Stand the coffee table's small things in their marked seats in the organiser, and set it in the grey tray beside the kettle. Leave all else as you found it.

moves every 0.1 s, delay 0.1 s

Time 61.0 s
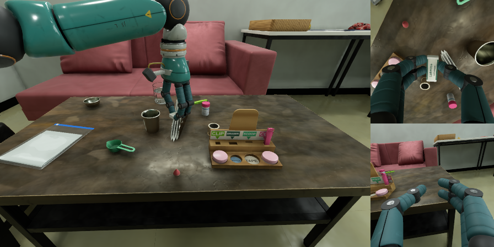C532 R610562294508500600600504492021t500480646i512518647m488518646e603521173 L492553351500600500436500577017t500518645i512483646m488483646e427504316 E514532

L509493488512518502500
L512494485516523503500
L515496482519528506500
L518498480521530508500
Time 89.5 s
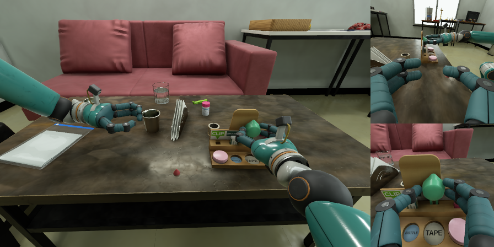C532 R547564343501517599600499500040t500472645i512527646m488531647e543547212 L468556346599506486486497401034t500526630i512475631m488475630e400495308 E514532

R500498496t500498500m500498500
R500495488
R499489483
R499481483
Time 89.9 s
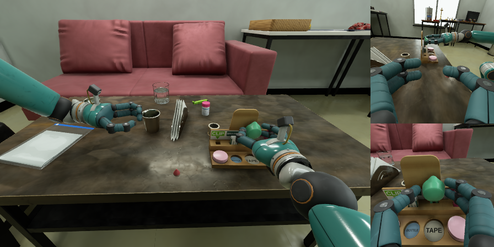C532 R547563341501517598600499499043t500470645i512529646m488530646e543546209 L468556346599506486486497401034t500526630i512475631m488475630e400495308 E514532

R499479487t500499500
R500482492
R500488496e501499495
R500494498
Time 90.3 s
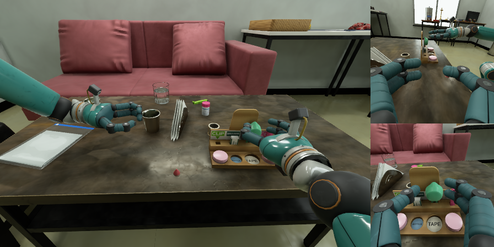C532 R547555335501517598600499499044t500469645i512530646m488530646e540545203 L468556346599506486486497401034t500526630i512475631m488475630e400495308 E514532

hold
hold
hold
R505494497 L505498500
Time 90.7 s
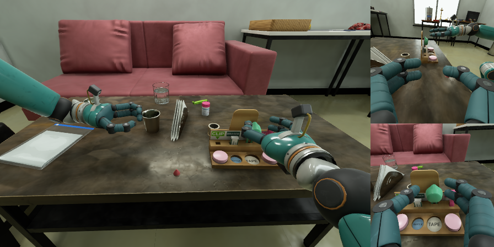C532 R547554335501517599600499499044t500469645i512530646m488530646e540545203 L468557346599506486486497401034t500526630i512475631m488475630e400495308 E514532

R511487492 L511496501
R521482487 L517498502
R530482484 L520502502
R540484483 L518503501
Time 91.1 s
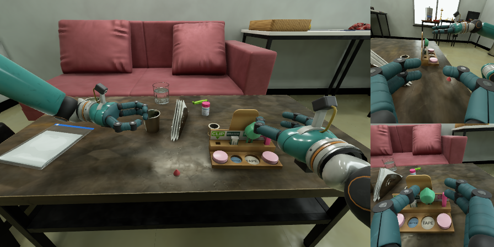C532 R554548330501517599600499499044t500469645i512530646m488530646e543546200 L473556346599505486486497401034t500526630i512475631m488475630e401495309 E514532

R547486483 L513501501
R550488483 L507501500
R549489484
R543491486
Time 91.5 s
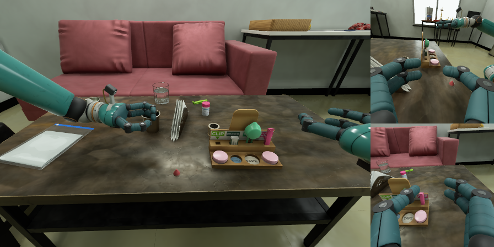C532 R574542323500517599600499500044t500469645i512530646m488530646e561545193 L478557346599505486486497401034t500526630i512475631m488475630e403496310 E514532

R536492488
R526493491
R517495494
R508497497
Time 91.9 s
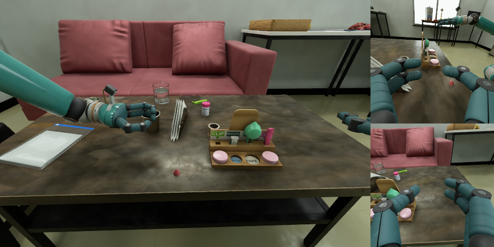C532 R587539318500517598600499500044t500469645i512530646m488530646e577542188 L478557346599506486486497401034t500526630i512475631m488475630e403496310 E514532

hold
hold
hold
B500499502
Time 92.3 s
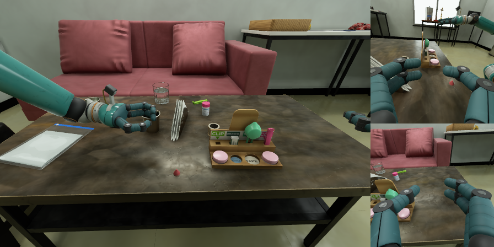C532 R588539318500517599600499500044t500469645i512530646m488530646e579541187 L478557346599506486486497401034t500526630i512475631m488475630e403496310 E514532

B502499508
B504499518
B506499527
B508498536
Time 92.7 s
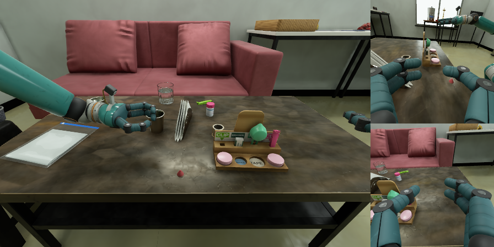C532 R587539319499517599600499501044t500469645i512530646m488530646e579541187 L476557347599506487487497401034t500526630i512475631m488475630e403496310 E514532

B511497545
B512497552
B514497559
R500500500 B515497565
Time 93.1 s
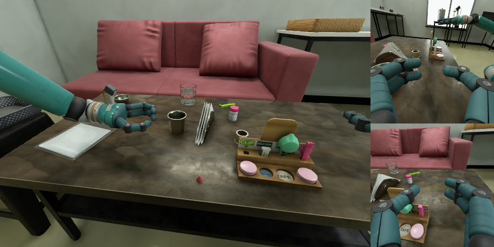C532 R584540320499517599600499502044t500469645i512530646m488530646e576542187 L473558347599506488488497401034t500526630i512475631m488475630e401497310 E514532

B516497570
B517496574
B518496578
B519496580
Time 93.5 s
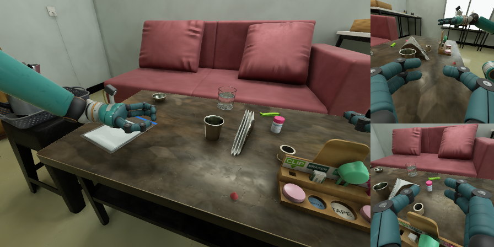C532 R588542322497517598600499503044t500469645i512530646m488530646e581543188 L476559347599506489490497401034t500526630i512475631m488475630e405498310 E514532

B519496581
B518496580
B518497580
B518497577
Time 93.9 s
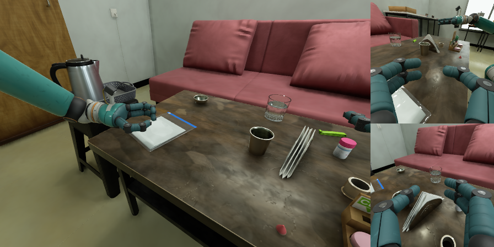C532 R589537324497517598600499503044t500469645i512530646m488530646e582539189 L477555348599506490490497401034t500526630i512475631m488475630e406494311 E514532

B517496573
B516496570
B515497564
B514497557
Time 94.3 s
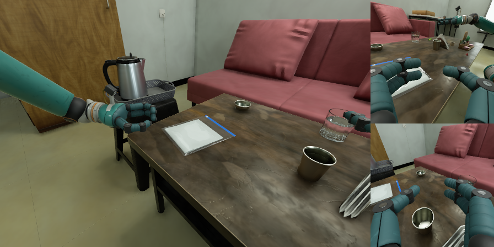C532 R590538325496517598600499504044t500469645i512530646m488530646e584540191 L478556349599506490490497401034t500526630i512475631m488475630e406495311 E514532

B512497551
B510498544
B507498534
B505499525
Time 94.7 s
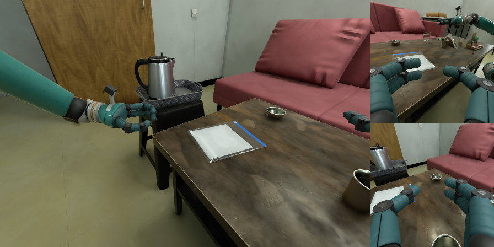C531 R591534323498517598600499503044t500469645i512530646m488530646e585536190 L479552348599506489489497401034t500526630i512475631m488475630e407491310 E514532

B504499516
B502499507
hold
hold
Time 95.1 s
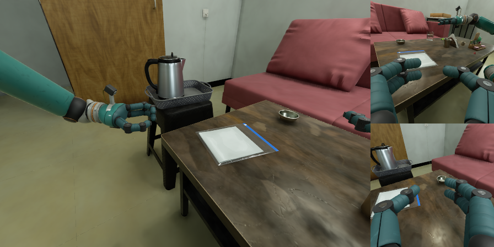C533 R591538317500517598600499501044t500469645i512530646m488530646e582540186 L480556344599506487487497401034t500526630i512475631m488475630e405495307 E514532

hold
hold
E499500
E485500
E458500
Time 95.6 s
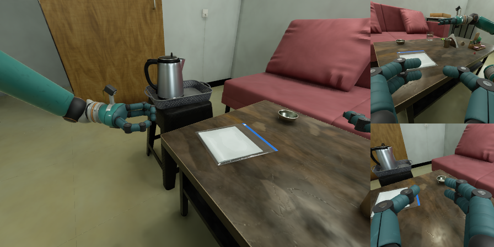C533 R590538317499517599600499501044t500469645i512530646m488530646e582540186 L479556344599506487487497401034t500526630i512475631m488475630e405495307 E514532

E423500
E392500
E372500
E366500
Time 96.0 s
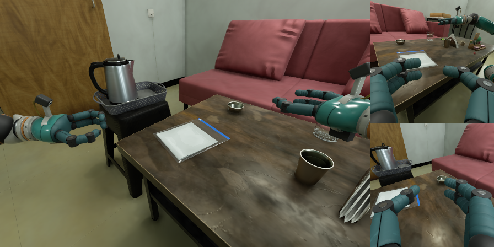C531 R560540340473517595596499527044t500469645i512530646m488530646e586541212 L445557338599506514514497401034t500526630i512475631m488475630e383497282 E494532

E376500
E401500
E437500
hold
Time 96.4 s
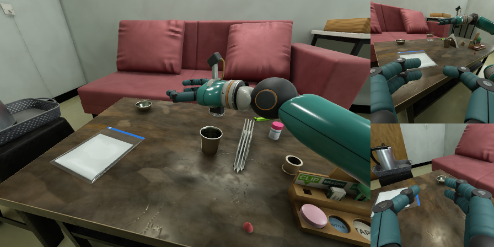C531 R499537355428517568569499573044t500469645i512530646m488530646e588539258 L402554294578506563563497422034t500526630i512475631m488475630e378494214 E465532

hold
hold
hold
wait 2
R510498504499499494500t500502500i500498500m500498500
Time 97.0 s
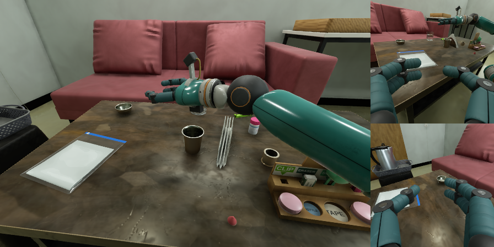C531 R481537350422517560561499580044t500469645i512530646m488530646e579539263 L391555279571506570571497429034t500526630i512475631m488475630e375494197 E461532

R522497510499498487500t500504500i500495500m500495500
R534500517498497480500
R542505524498495475500t500504500i500495500m500495500
R547509529497493472500t500504500i500496500m500496500
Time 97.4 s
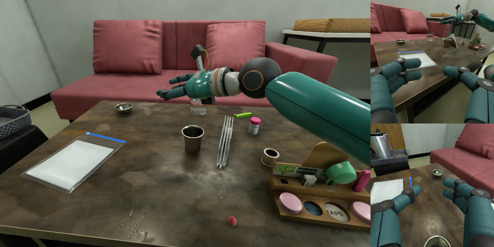C531 R489537354424532557557490581038t500472645i512526646m488526646e587534270 L391555279571505570571497429034t500526630i512475631m488475630e375494197 E461532

R550512532496492471500t500504500
R551515534495491472500t500502500
R549517534495490473500t500505499i500496499m500496499
R548518534494488473500t500501500i500499500m500499500
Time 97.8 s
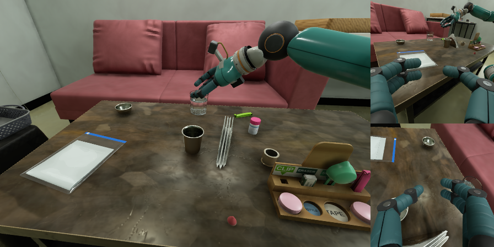C531 R511543367439564546539474588030t500476645i512523646m488523646e604513292 L391555279571506570571497429034t500526630i512475631m488475630e375494197 E461532

R547520534493487474500t500504499i500497499m500497499
R546521534492487475500t500499501i500501501m500501501
R545524534492487476500
R545526533491486477500
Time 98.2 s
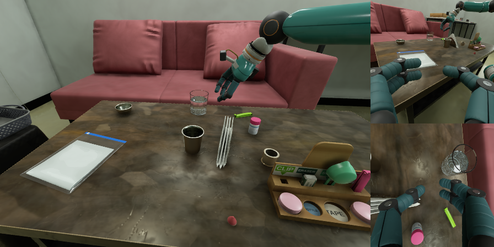C531 R532553381461588528511474596025t500479645i512520646m488520646e605493310 L391555279571506570571497429034t500526630i512475631m488475630e375494197 E461532

R544527532490485478500
R539527528490486481500
R532526524490488484500
R523522516492491487500
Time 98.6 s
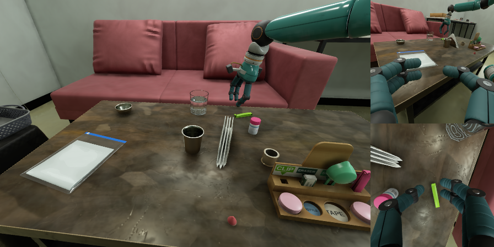C531 R551565394487599509483489598028t500477646i512522647m488522647e591491324 L391555279571506570571497429034t500526630i512475631m488475630e375494197 E461532

R514516509495494491500
R507510504
hold
hold
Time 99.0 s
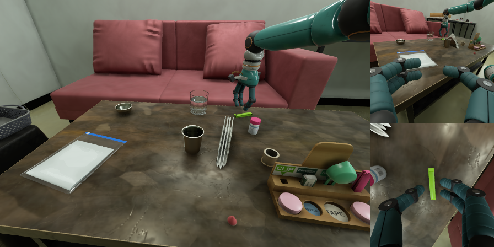C531 R558572399499600499473500596028t500477646i512522647m488522647e579494330 L391555279571506570571497429034t500526630i512475631m488475630e375494197 E461532

hold
R499509500t500501500i500499500m500499500
R499517499
R499519499
